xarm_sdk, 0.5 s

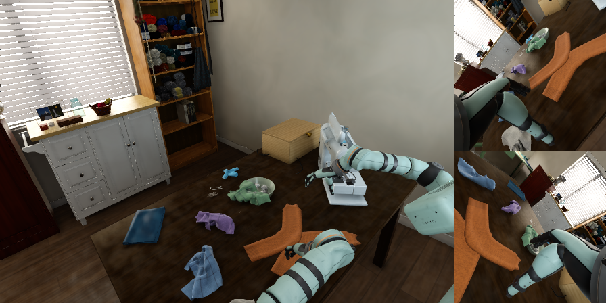R 653 -108 211, 12 -3 -99, 87 48 9, 81, tips 13 -10 103, 18 89 104, 3 90 105. L 472 181 159, 0 0 -100, -100 0 0, 81, tips 13 10 103, 18 -89 104, 3 -90 105. Base. Camera 134 600 845, 77 -44 -47, -54 -84 -8
right.set_servo_cartesian([652.7, -108.1, 211.2, 175.0, 4.8, 118.6])
right.set_gripper_position(850)
right.move_thumb(12.7, -10.4, 103.3)
right.move_index(17.8, 89.1, 104.2)
right.move_middle(3.4, 89.7, 105.2)
left.set_servo_cartesian([471.6, 180.6, 159.1, 179.9, 0.0, -89.9])
left.set_gripper_position(850)
left.move_thumb(12.7, 10.3, 103.3)
left.move_index(17.8, -89.1, 104.3)
left.move_middle(3.4, -89.5, 105.2)
base.move(0.0, 0.0, 0.0)

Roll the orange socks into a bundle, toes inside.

right.set_servo_cartesian([640.9, -110.0, 200.7, 180.3, -0.1, 115.2])
right.move_thumb(12.6, -10.3, 103.3)
right.move_index(17.8, 89.0, 104.3)
right.move_middle(3.4, 89.6, 105.3)
left.set_servo_cartesian([471.5, 180.6, 158.9, 179.9, 0.0, -89.9])
